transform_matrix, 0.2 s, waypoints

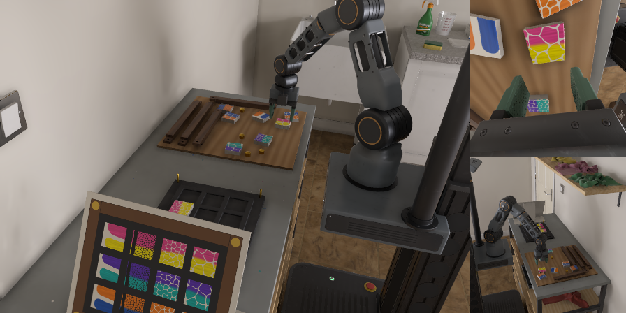R 367 -261 71, 0 0 -100, -100 -1 0, 62. Base. Camera 221 1071 737, 19 -82 -54, -97 -25 4
matrix: 0.013 -1.000 0.005 0.367 -1.000 -0.013 0.002 -0.261 -0.002 -0.005 -1.000 0.071; gripper: 0.062
base: 0.000 0.000 0.000

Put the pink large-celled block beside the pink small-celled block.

matrix: -0.016 -1.000 -0.004 0.362 -1.000 0.016 -0.002 -0.298 0.002 0.004 -1.000 0.061
